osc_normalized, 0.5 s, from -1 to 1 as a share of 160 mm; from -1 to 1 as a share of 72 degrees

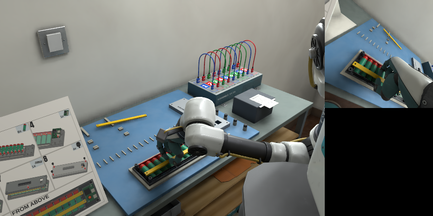R 322 -341 38, -4 7 -100, 75 -66 -7, 2, tips 18 35 106, 19 57 108, 7 45 63, -10 43 56, -22 42 51. Base. Camera 215 269 595, 18 -84 -51, -98 -20 -1

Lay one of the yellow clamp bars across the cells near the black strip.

[0.000, -0.002, -0.020, 0.000, 0.000, 0.000, 1.00, 0.000, 0.000, 0.000, 0.000, 0.000, 0.000, 0.000, 0.000, 0.000, 0.000, 0.000, 0.000, 0.000, 0.000, 0.000, 0.000, 0.000, 0.000]
